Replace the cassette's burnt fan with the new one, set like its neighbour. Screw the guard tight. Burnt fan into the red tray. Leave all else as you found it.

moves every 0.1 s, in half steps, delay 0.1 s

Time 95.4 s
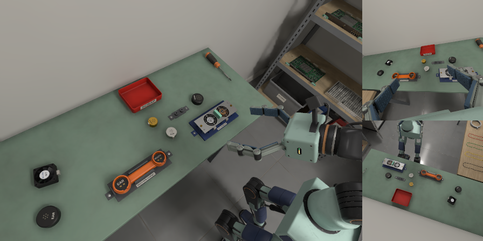C558 R555612316434560545559505581138e687555268

hold
B500502500
B502506500
B503512500
B505518500
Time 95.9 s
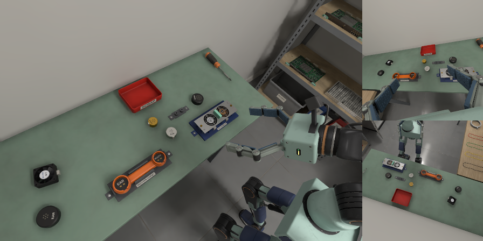C558 R554612315434560545559505581138e686555267

B506523500
B508528500
B508531500
B509534500
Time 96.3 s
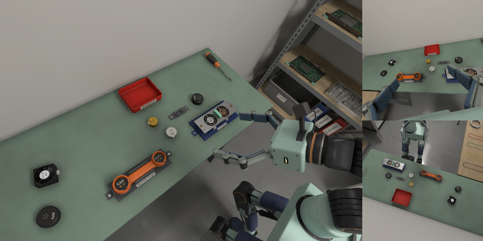C558 R544612309434560545559505581138e677555262

B509535500
B509535500
B509535500
B509533500
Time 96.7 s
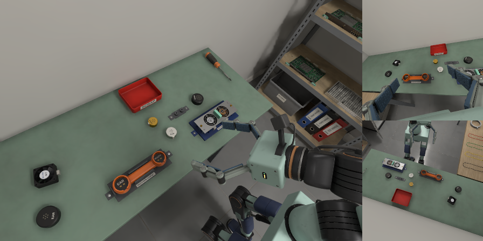C558 R531612301434560545559505581138e664555254

B508530500
B507526500
B506521500
B505516500
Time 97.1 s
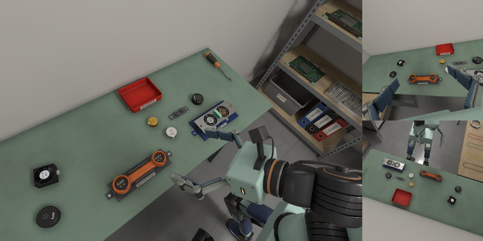C558 R519612294434560545559505581138e652555247

B503510500
B501504500
hold
hold
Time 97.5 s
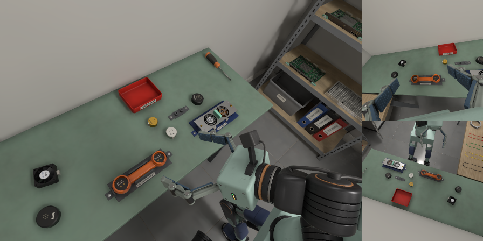C558 R516612293434560545559505581138e648555245

hold
hold
R499500502
R498500514499502502500
R493498539500504504500
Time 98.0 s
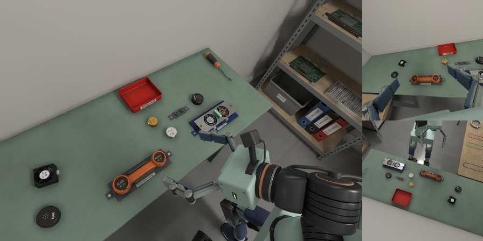C558 R516612293434560545559505581138e648555245

R488500569503508508500e475490506
R489502596503512508500e465488510
R492506622504514511500e455486512
R503510640506514511500e448486513
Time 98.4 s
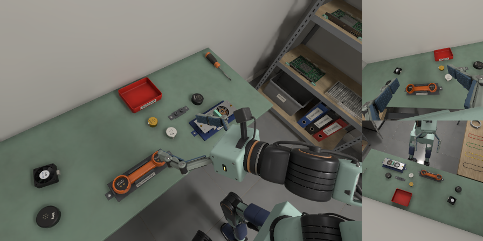C558 R514612310434556550564507577138e642553246

R518518656507514510500e440486516
R537526663508514506500e434488518
R558536666509514504500e431490521
R576546654507510499500e429492525
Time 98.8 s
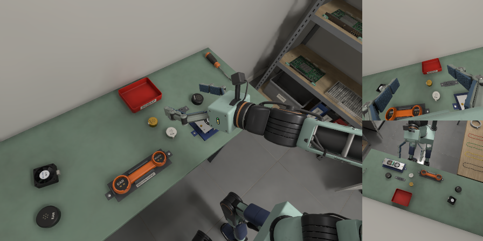C558 R519617344436550559571507570138e630550251

R597556637503508493500
R616558622500508491500
R628564599495506487500
R630564571491506485500
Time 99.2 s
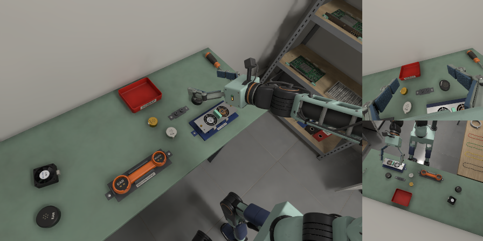C558 R541630371442553562574503567138e615549257

R626560547490506484500e452508528
R622556528488506483500e453508525
R602546512485504484500e462508520
R586534504486506487500e475508517
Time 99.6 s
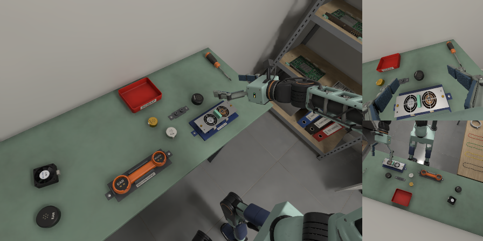C558 R568643380450564558576500565138e604551264

R563524498491504491500e482506511
R535514496494502495500
R513506500497502497500
R502502501
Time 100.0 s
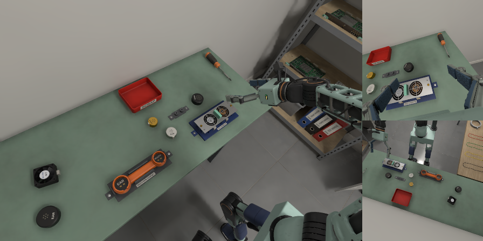C558 R580647380455571555578501563138e600552267

hold
hold
R500502500495500496460
R500506500489500490460
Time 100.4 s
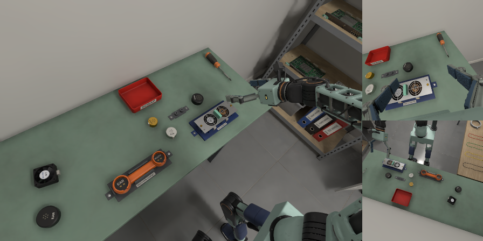C558 R580647380456571555578500563138e600552267

R498512499479498484460
R500518500470498475460
R503522499462500467460
R503526497457500465460
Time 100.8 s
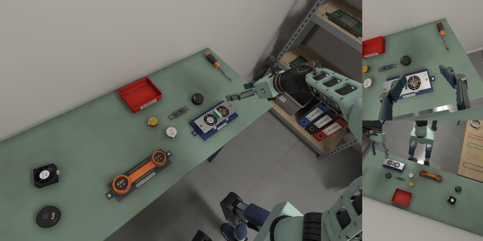C558 R580650380467586540577500563095e589556271

R503530497455500464460
R503536497457500465460
R502542496463500470460
R501546498473500477469
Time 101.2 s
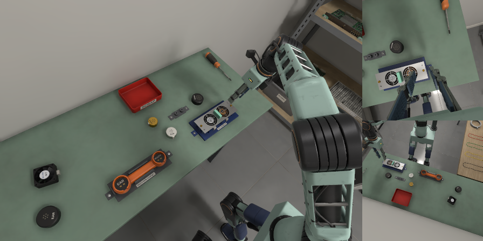C558 R581657379492599509578500563037e571570286

R502538501485500489500
R501522498
R501510498
R498502499
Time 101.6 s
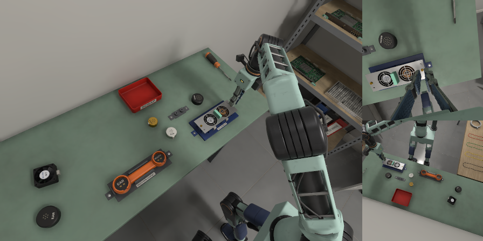C558 R581664379500600499578500563013e565579294

hold
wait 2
R500502500
R501506498
R501510498
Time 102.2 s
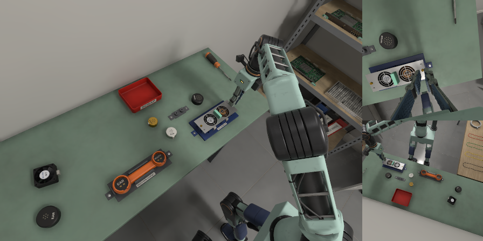C558 R581664379500600499578500563013e565579294

R501510498
R501510498
R500510500
R500510500
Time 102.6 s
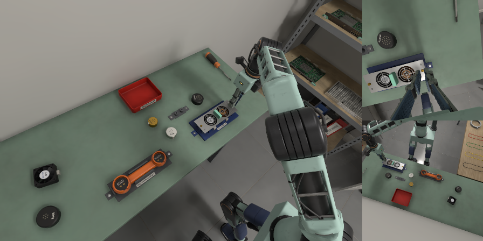C558 R581666378500600499578501563013e565579294

R502508501
R500508500
R500510500
R500508500
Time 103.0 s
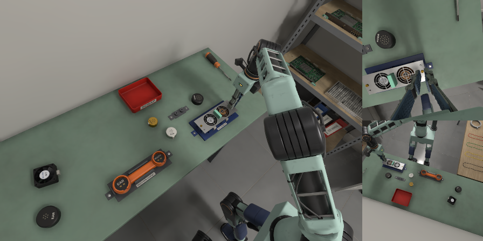C558 R581668378500600499578501563013e565579295

R500500500
hold
hold
hold
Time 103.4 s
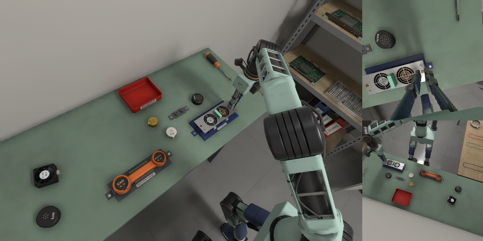C558 R581668378500600499578501563013e565579295

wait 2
R500500500500550500500
R499500497500598500500
R495502497500616500500
R496502498500610500487
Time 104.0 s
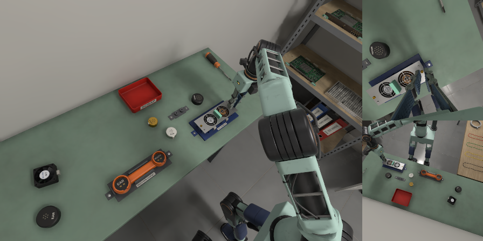C558 R581668378500600500595500532013e562582294

R498504499500570500500
R498506499500526500500
R500514500
R500522500
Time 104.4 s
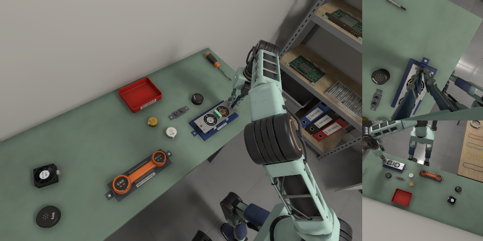C558 R581668378500600500598500479008e558586294

R500532500
R500540500497490501500
R502542501498450499500
R504542502499404497500
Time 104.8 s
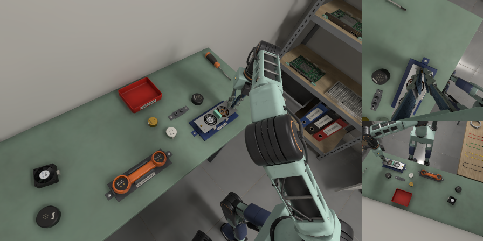C558 R581668378499600501598501481008e558585294

R504542502499380497500e522484506
R504542502500376500500e524482505
R503542503500376500500
R503542503500374500500
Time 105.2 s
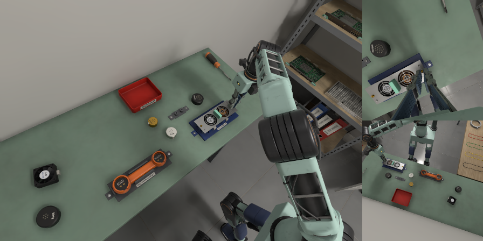C558 R582668378500600500584500554008e564581295

R502542505500374500500
R500542504501384498500
R501542503500428500500
R500542500500470500500
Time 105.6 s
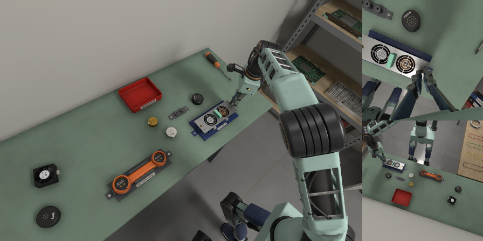C558 R582668379500600500512500599008e571575296

hold
hold
R500524500496498498510
R500508500496506498506
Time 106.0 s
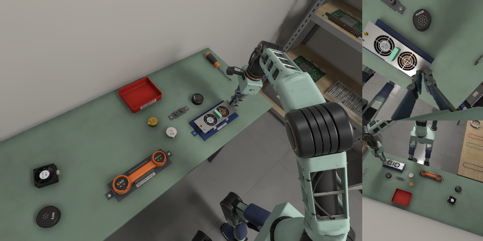C558 R582669379499600501500499600008e573574295

R499504497498546499500
R499502497500592500500
R497502497500614500500
R497502497500620500500e458528496
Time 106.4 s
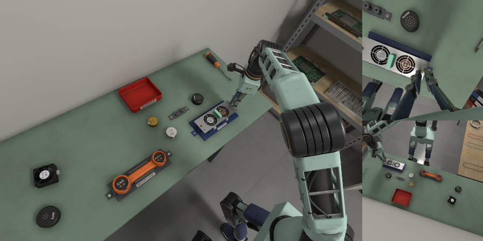C558 R582668379499600500534500594013e570576295

R495502496498620499500
R495502497500620500500
R496502500500618500500
R497502501499604502486
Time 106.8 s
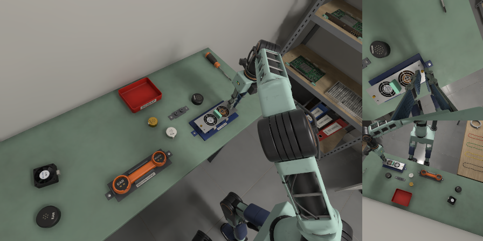C558 R581668378500600500595500532014e562582294

R499502502500520500500
R503502499500432500500
R504500500500388500500
R504500502500382500500
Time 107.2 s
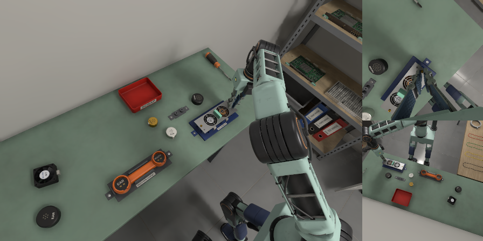C558 R581668378500600500599500515008e561583294

R504500502502382501500e530474501
R503500503502380501500
R503500503500380500500
R501500503500396500510
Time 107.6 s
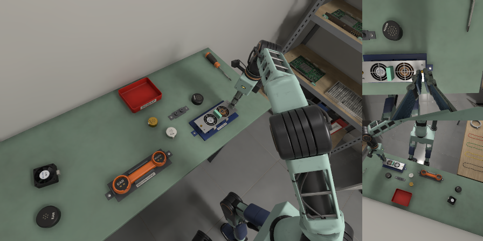C558 R582668379499600500551500586008e568577295

R500500500500480500506
R499500497500570500500
R497502497500610500500
R497502497499620502500
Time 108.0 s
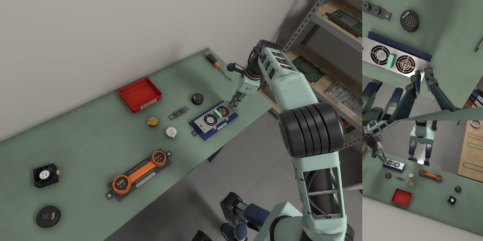C558 R582668379500600500534500594014e570576295

R497502497499618502500
R496502498500620500500
R494502499500620500500e461538499
R496502500500604500486
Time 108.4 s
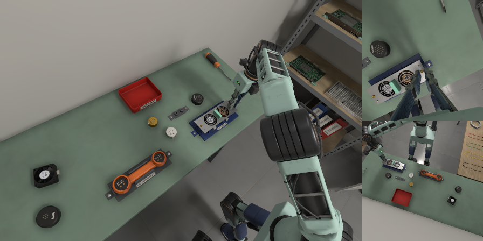C558 R581668378500600500595500533014e562581294

R497502501500518500500
R502502501500430500500
R504500502500390500500
R504500502500380500500
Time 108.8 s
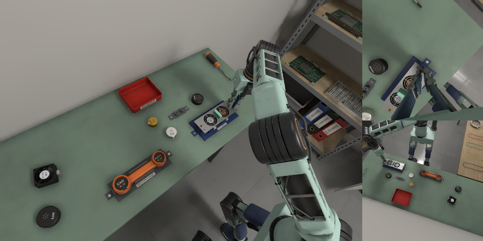C558 R581668378500600500599500515008e560583294

R503500503500380500500
R503500503500380500500
R501500503502382501500
R501500503502390501500
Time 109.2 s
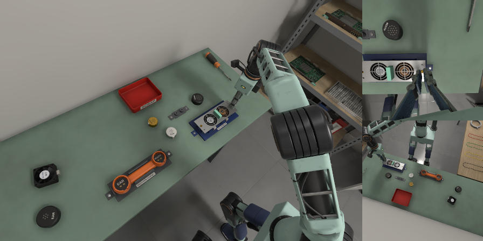C558 R582668379500600500550500587008e568577295

R499500502500430500500
hold
R500500500499496502500
hold
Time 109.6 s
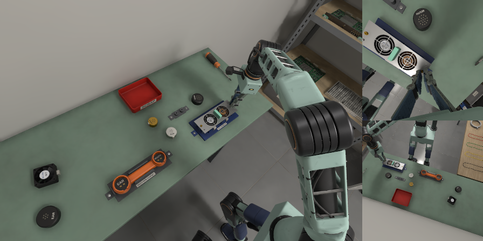C558 R582668379500600500499500600008e573574295

hold
R499500497500550500510e477512498
R498500495500600500506
R497500497498618499500
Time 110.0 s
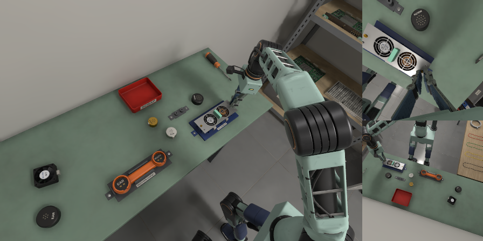C558 R582668379499600500514500599008e572575295

R499502497498618499500
R498502499500618500500
R495502497500618500500
R496502500498620499500
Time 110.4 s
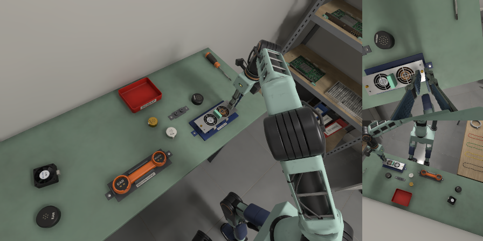C558 R582668378500600500585500553014e564580294

R496502498497602501486
R498502499500520500500
R503502499502430501500e514484498
R504500502502390501500
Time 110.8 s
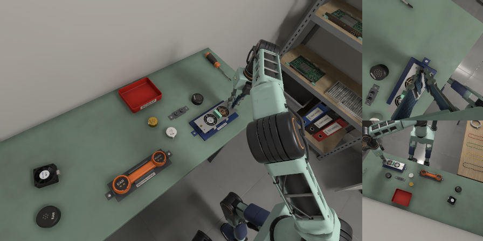C558 R581668378500600499600500496009e559584294

R504500502500382500500
R503500503500380500500
R503500503500380500500
R501500503502380501500
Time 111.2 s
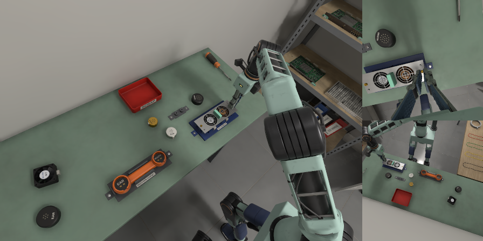C558 R582668378500600499568501573008e566579295

R501500503502396501510
R500500500500482500506
R499500497499570502500
R497502497499610502500
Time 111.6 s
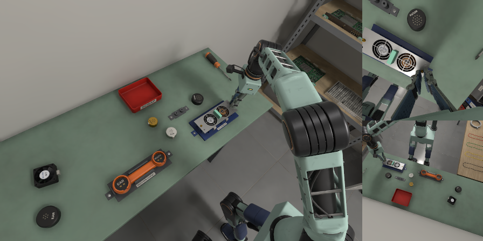C558 R582668379500600500517500599014e571575295

R497502497500618500500e460530497
R496502498500620500500
R494502499500620500500
R496502500499620502500
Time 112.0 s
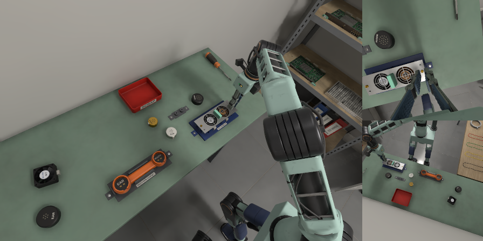C558 R581668378500600500585500552014e564580294

R496502498499602502486
R500502500500518500500
R502502501500432500500
R504500502500390500500
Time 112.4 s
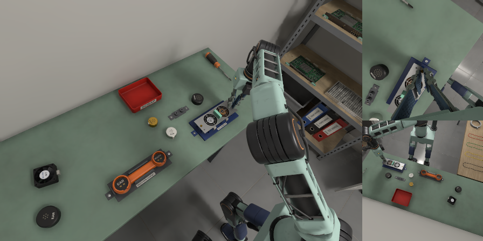C558 R581668378500600500600500497009e559584294

R504500502500380500500e529472500
R503500503502380501500
R503500503502382501500
R500500504502380501500
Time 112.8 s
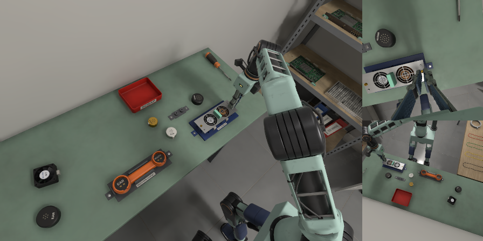C558 R582668378500600500569501573008e566578295

R500500504500396500510
R499500502500480500506
R499500497500568500500
R498502495500612500500
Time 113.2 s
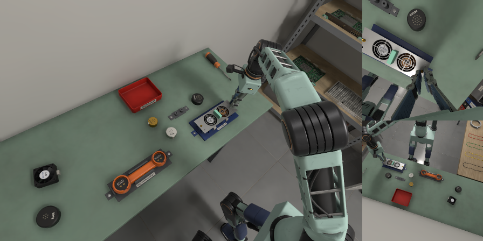C558 R582668379500600500516500599014e571575295

R497502497500620500500
R496502498499622502500e461532498
R496502498499618502500
R496500498500618500500
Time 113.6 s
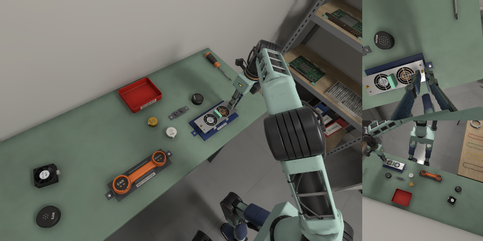C558 R581668378500600500586500551014e564580294

R496502498500602500486
R498502499500520500500
R502502501500430500500
R504500502500388500500
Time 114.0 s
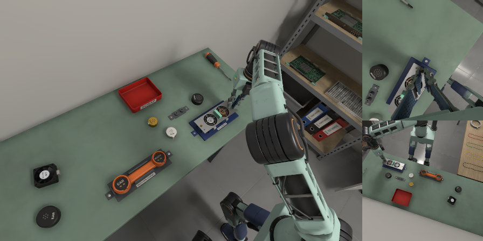C558 R581668378500600500600500496009e559585294

R503500503500380500500e532472502
R503500503502382501500
R503500503502380501500
R500500504500380500500
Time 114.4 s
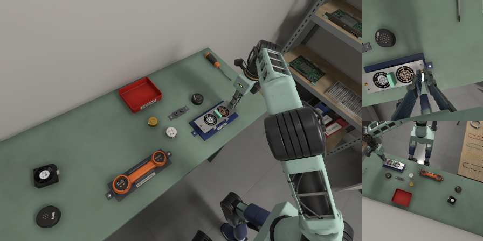C558 R582668378500600500568500573008e566578294

R500500504500390500500
R499500502502432501500
R497500501501476503500
R498500499
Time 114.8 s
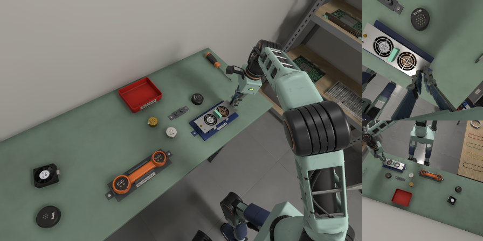C558 R582668379500600500501500600008e573574295

hold
R498500499500508500510
R499500497500550500506
R499502497498596499500e466522497
